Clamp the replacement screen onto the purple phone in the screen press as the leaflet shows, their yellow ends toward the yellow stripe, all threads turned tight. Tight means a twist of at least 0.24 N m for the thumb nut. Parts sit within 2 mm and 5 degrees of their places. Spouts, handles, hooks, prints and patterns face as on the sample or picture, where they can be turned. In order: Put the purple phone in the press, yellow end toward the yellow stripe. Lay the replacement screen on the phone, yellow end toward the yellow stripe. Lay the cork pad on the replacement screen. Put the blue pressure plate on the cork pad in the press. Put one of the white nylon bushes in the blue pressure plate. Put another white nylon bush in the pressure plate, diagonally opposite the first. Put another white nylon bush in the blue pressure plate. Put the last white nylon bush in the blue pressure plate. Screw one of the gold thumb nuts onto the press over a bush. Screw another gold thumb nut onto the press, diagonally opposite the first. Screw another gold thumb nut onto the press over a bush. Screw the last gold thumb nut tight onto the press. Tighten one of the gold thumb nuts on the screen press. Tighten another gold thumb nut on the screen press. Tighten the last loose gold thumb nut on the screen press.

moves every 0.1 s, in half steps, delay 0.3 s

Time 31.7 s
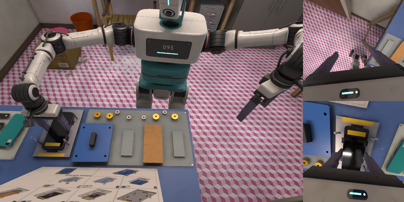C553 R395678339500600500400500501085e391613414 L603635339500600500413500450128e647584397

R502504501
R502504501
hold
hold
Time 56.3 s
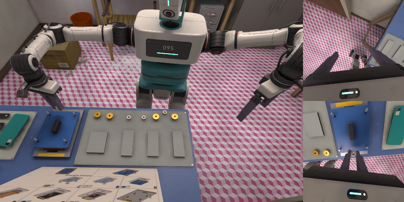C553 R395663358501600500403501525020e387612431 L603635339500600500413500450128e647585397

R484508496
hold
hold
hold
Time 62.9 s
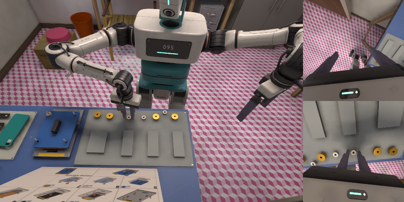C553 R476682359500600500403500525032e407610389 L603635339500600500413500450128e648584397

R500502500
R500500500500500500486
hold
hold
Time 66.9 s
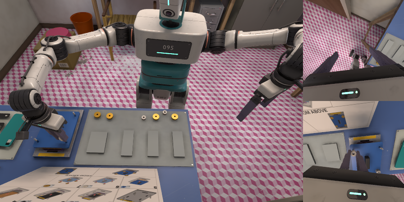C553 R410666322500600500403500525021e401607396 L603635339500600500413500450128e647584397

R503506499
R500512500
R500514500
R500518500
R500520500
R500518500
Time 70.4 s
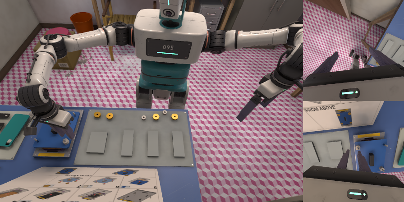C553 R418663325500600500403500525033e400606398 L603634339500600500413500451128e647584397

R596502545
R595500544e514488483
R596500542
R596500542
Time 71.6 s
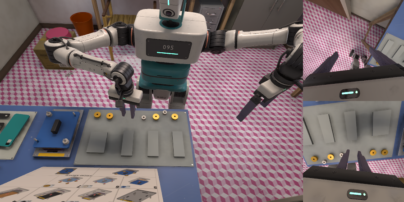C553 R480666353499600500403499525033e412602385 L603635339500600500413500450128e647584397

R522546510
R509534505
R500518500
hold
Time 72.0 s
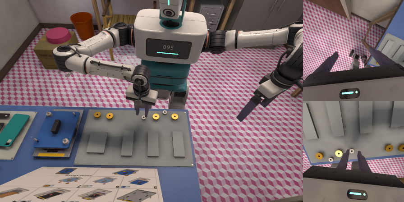C553 R494676359499600500403499525033e421606377 L603635339500600500413500450128e647584397

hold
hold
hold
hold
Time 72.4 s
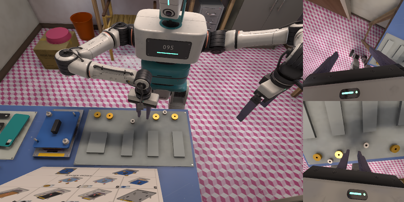C553 R495680360500600500403500525033e421608376 L603635339500600500413500451128e647584397

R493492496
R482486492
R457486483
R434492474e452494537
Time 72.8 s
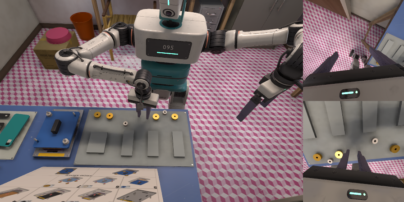C553 R495680359500600500403500525033e421608376 L603635339500600500413500450128e647584397

R424498469
R425506470
R448512478
R472516489
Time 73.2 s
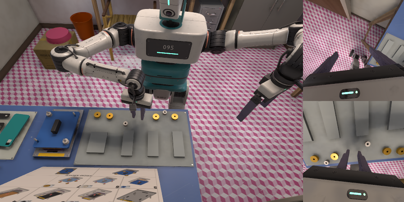C553 R486678356500600500403500525033e415607381 L603635339500600500413500450128e648584397

R489510496
R497504498
hold
hold
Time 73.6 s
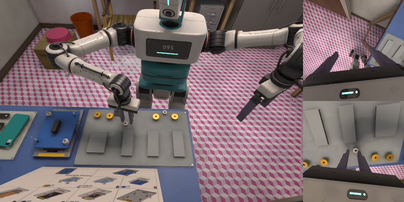C553 R474680351500600500403500525033e408609387 L603635339500600500413500450128e647584397

R495506497
R490510494
R491516495
R497520498
R500518500
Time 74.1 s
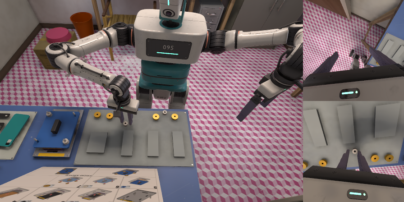C553 R473681351500600500403500525033e408610387 L603635339500600500413500450128e647584397

R500512500
R500506500
hold
hold
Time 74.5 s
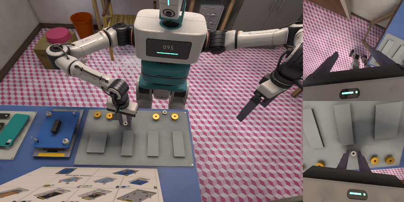C553 R472684350500600500403500525033e407611388 L603635339500600500413500450128e647584397

R500500500500500500485
hold
hold
hold
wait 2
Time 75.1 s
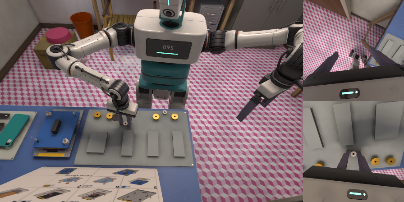C553 R472685350500600500403500525033e407612388 L603635339500600500413500450128e647584397

hold
R500500500500500500496
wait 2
R500484500
R498466499
R489448496
R473438492e488472516
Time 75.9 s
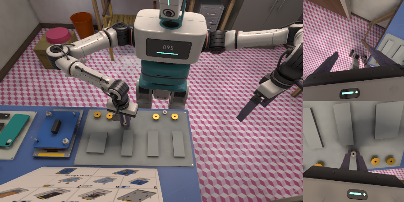C553 R472685350500600500403500525020e407612388 L603635339500600500413500450128e647584397

R451438486e480472528
R433446481e473482535
R416458474e471490539
R405468469
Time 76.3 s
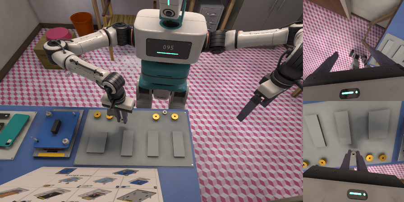C553 R468673349500600500403500525020e406607390 L603634339500600500413500451128e647584397

R399478468
R394484468
R394490468
R394496468
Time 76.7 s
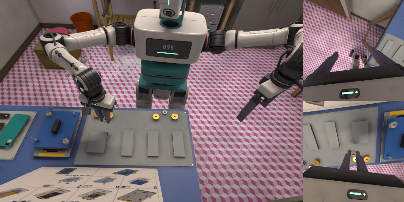C553 R449664343501600500403501525020e400605398 L603635339500600500413500450128e648584397

R395500466
R395500466e498498503
R395500466e502494497
R395500466e505496491
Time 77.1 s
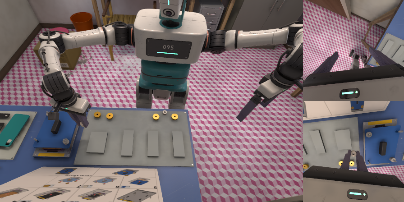C553 R426663336501600500403501525020e396607404 L603635339500600500413500450128e648584397

R395504466
R395506466
R400506467
R407506469
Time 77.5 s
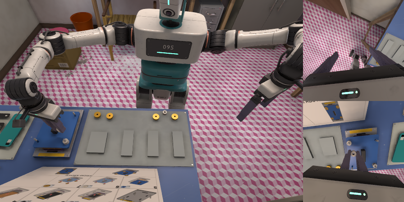C553 R403663329501600500403501525020e396606404 L603634339500600500413500451128e648584397

R433510476
R460512485
R484508491
hold
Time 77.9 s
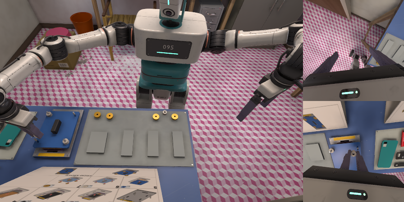C553 R382664323501600501403501525020e401607396 L603635339500600500413500450128e648584397

R501500498
hold
hold
R501502498
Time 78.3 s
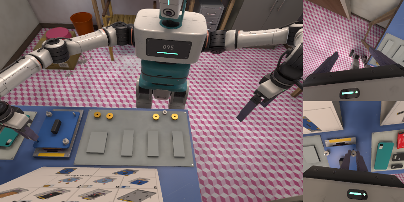C553 R379666322500600500403500525020e404607392 L603635339500600500413500450128e648584397

R501506498
R503512499
R502514501
R500518500
R498520499
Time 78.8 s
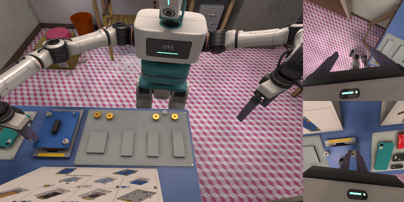C553 R379667322500600500403500525020e404608392 L603635339500600500413500450128e648584397

R500518500
R500514500
hold
hold
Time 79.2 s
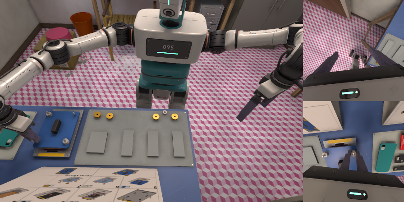C553 R379671322500600500403500525020e404609392 L603635339500600500413500450128e648584397

hold
R500508500
R500516500
R500518500
R500512500
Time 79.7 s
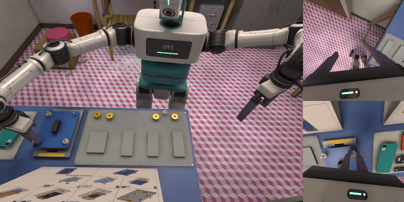C553 R379672322500600500403500525020e403610392 L603635339500600500413500450128e648584397

R500506500
hold
hold
R500502500500500500512
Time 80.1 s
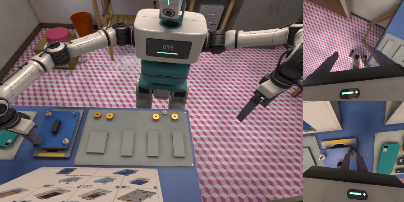C553 R379675322500600500403500525020e403612393 L603635339500600500413500450128e648584397

hold
hold
hold
hold
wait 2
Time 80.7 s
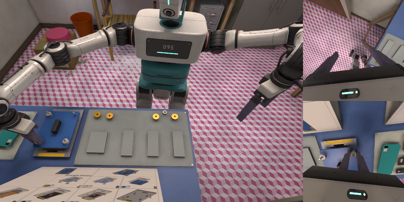C553 R379675322500600500403500525024e403612393 L603635339500600500413500450128e648584397

hold
R500484500
R500468500
R503450502e503472499
R515444506
R547458515
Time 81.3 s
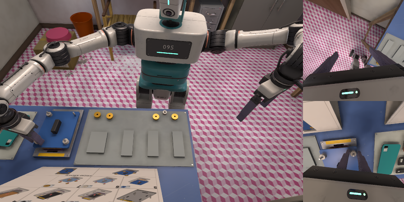C553 R379674322500600500403500525032e403611393 L603635339500600500413500450128e648584397

R576480524
R594494532
R602498534
R607500535e484500528
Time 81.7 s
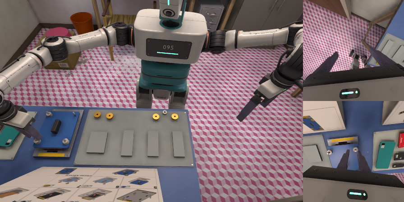C553 R384664323500600500403500525032e401606396 L603635339500600500413500450128e647584397

R608502536e491496516
R608502536e496498507
R607502535e501498498
R607502535e504498493
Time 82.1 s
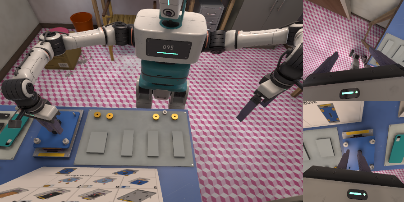C553 R405663330499600499403499525032e396607404 L603635339500600500413500450128e647584397

R608500536e508496486
R608500536e515490477
R607500535
R605500534
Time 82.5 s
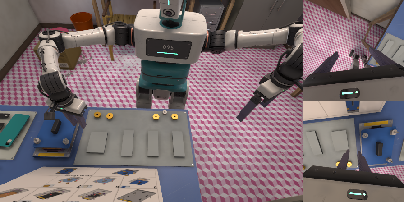C553 R428663337499600499403499525032e396606405 L603635339500600500413500450128e648584397

R607500535
R607502535
R605500534
R605500534e549482450
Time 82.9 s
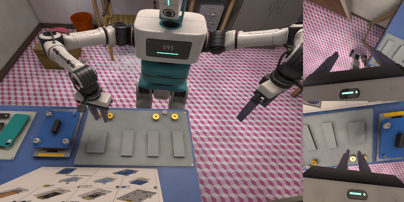C553 R451663345499600499403499525032e400604399 L603635339500600500413500450128e647584397

R605502534e556476449
R604502535e561482449
R604506535
R605510534
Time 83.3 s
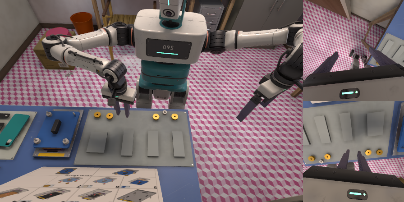C553 R474663352499600500403499525032e409602388 L603635339500600500413500450128e647584397

R605514534
R603522533
R597532531
R581546527e576508471
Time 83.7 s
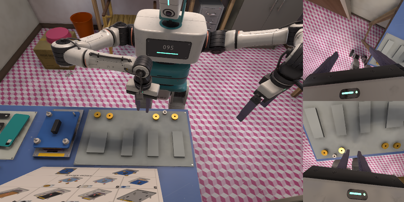C553 R497664360499600500403499525032e424598376 L603635339500600500413500450128e647584397

R563556522e560518479
R535552511
R512540502
R500520500
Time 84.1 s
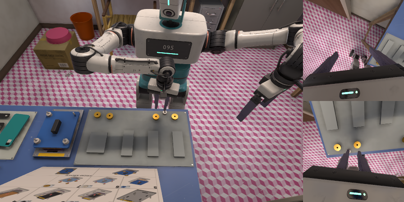C553 R518671367499600500403499525032e443599368 L603635339500600500413500450128e647584397

R500506500
hold
hold
R500506500
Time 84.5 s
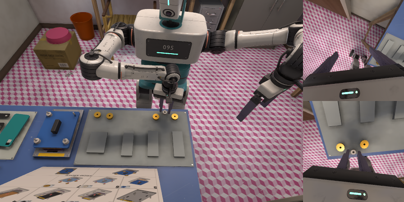C553 R522680368500600500403500525032e448604366 L603635339500600500413500451128e647584397

R500510500
R502516501
R502520501
R500518500
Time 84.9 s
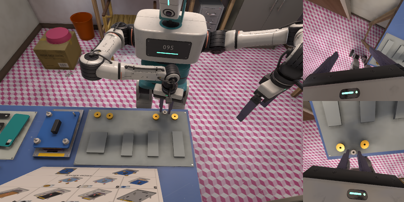C553 R523681368500600500403500525032e448604366 L603635339500600500413500450128e647584397

R500512500
R500506500
hold
hold
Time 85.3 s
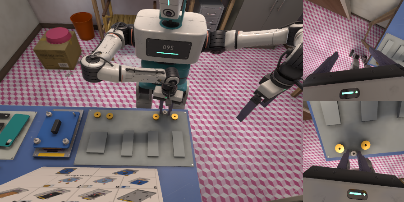C553 R523685368500600500403500525032e448606365 L603635339500600500413500450128e647584397

R500500500500500500485
hold
hold
hold
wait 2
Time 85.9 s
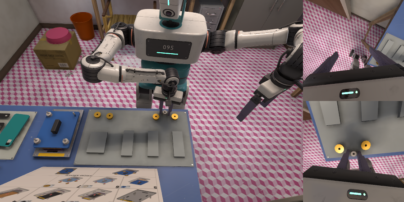C553 R523685368500600500403500525030e448606365 L603635339500600500413500450128e647584397

R500500500500500500495
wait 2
R500484500
R496466500
R483446497
R468434496
R444436494
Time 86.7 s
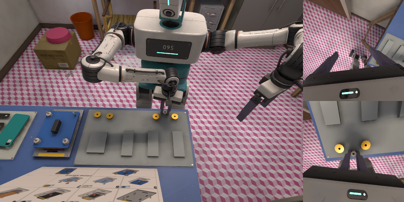C553 R523684368500600500403500525021e448606365 L603635339500600500413500450128e647584397

R422446493e422474532
R405458490e410482541
R396468490e405492550
R392480488e406502557
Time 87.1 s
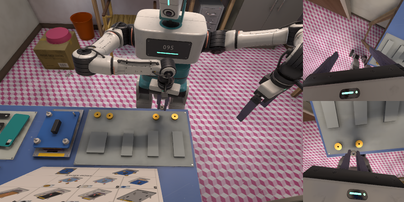C553 R516671367500600500403501525021e440600369 L603635339500600500413500450128e647584397

R390486488
R388492487
R389496486
R389498486
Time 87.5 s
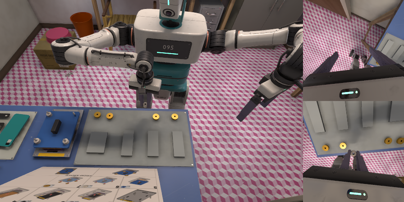C553 R494664365501600500403501525021e419598380 L603635339500600500413500450128e648584397

R388500487
R390500488e452516574
R390500487e460512572
R389500486
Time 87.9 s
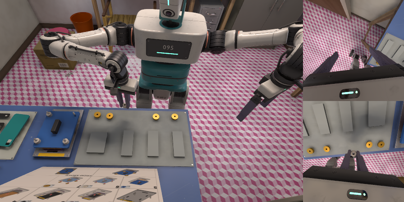C553 R469662362501600500403501525021e402603396 L603635339500600500413500450128e648584397

R388502487
R390504487
R390504487
R393506486
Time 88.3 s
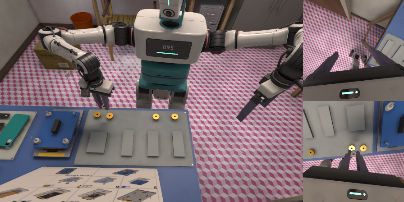C553 R445662360501600500403501525021e392606412 L603635339500600500413500450128e648584397

R403508489
R429510492
R457510494
R481508496
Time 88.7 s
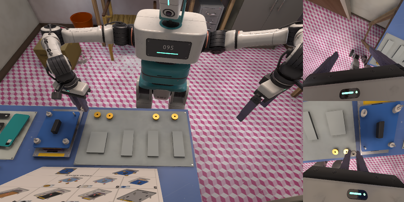C553 R421663357501600500403501525021e388610423 L603635339500600500413500450128e648584397

hold
hold
hold
hold
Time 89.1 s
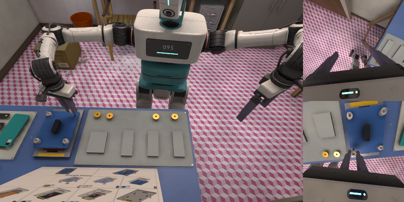C553 R410665356500600500403500525021e388612426 L603635339500600500413500450128e647584397

R503502499
R503506499
R500510500
R500514500
R500518500
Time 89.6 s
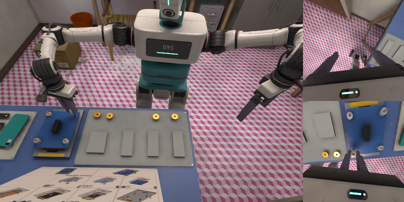C553 R410666356500600500403500525021e388612426 L603635339500600500413500450128e647584397

R500520500
R500518500
R500514500
R500508500
